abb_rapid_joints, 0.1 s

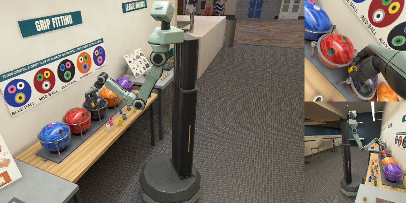R joints 27 18 114 -6 -95 -1, 580 -264 239, -4 -8 -100, 87 -50 1, 15, tips 20 38 149, 31 74 150, 8 72 150, -13 52 68. Torso joints 660. Base. Camera 552 1426 1100, -24 -85 -48, -96 29 -4
MoveAbsJ [27.2,18.1,114.2,-5.7,-94.8,-1.3], vmax, fine, tool0;
g_MoveTo 15.4;
Set_thumb [19.8,38.4,148.6];
Set_index [30.5,73.9,149.6];
Set_middle [8.1,71.8,149.8];
Set_ring [-13.4,52.1,67.5];
Set_torso [659.6];
Set_base [0.0,0.0,0.0];

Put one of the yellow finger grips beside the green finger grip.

MoveAbsJ [22.2,24.3,106.8,-12.6,-94.6,6.7], vmax, fine, tool0;
g_MoveTo 0.8;
Set_thumb [20.1,49.9,145.4];
Set_index [29.6,69.4,148.8];
Set_middle [7.3,65.3,147.8];
Set_ring [-13.4,52.1,67.6];
